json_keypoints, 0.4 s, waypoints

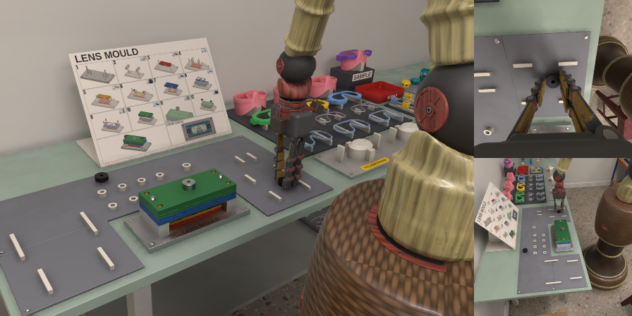R 345 -351 27, 0 0 -100, -86 51 0, 30. Base. Camera 108 604 573, 32 -83 -46, -93 -38 4
{"arm": {"points": [344.9, -351.8, 147.2, 365.9, -364.1, 27.1, 323.2, -338.5, 27.3]}, "base": [0.0, 0.0, 0.000]}

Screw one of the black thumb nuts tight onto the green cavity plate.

{"arm": {"points": [376.8, -304.9, 182.0, 395.4, -306.4, 62.0, 358.6, -302.8, 62.0]}, "base": [0.1, 0.0, 0.000]}
